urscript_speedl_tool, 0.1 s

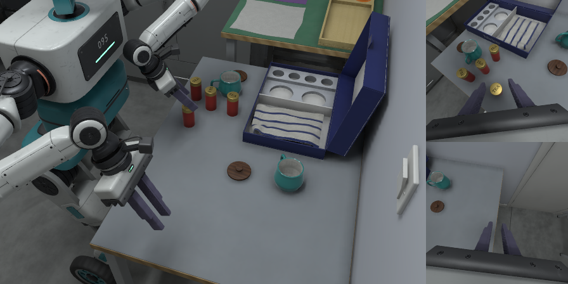R -121 725 476, 40 91 -13, -31 1 -95, 26. L -87 832 988, 48 84 24, 40 3 -92, 65. Base. Camera 945, -1 72 69, 100 1 0

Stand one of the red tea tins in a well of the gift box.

speedl(in_tool([0.000, 0.000, 0.000, 0.00, 0.00, 0.00]), a=5) # right
rq_move(204) # right
speedl(in_tool([-0.019, -0.004, -0.003, 0.04, 0.03, -0.10]), a=5) # left
rq_move(125) # left
set_base([0.000, 0.000, 0.00])
